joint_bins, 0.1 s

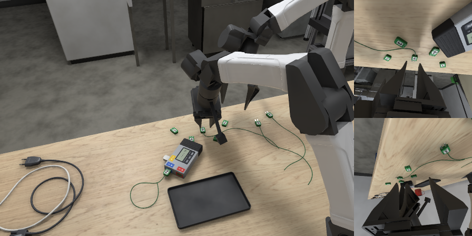R joints 24 6 116 31 57 -45, 366 -89 67, 12 65 -75, -98 21 2, 75. L joints 35 35 77 47 78 -30, 438 14 44, 16 -38 -91, 92 39 0, 29. Camera 321 612 627, 24 -70 -67, -95 -30 -3

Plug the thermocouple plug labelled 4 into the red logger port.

128 128 128 128 128 128 254 128 129 128 126 128 129 98
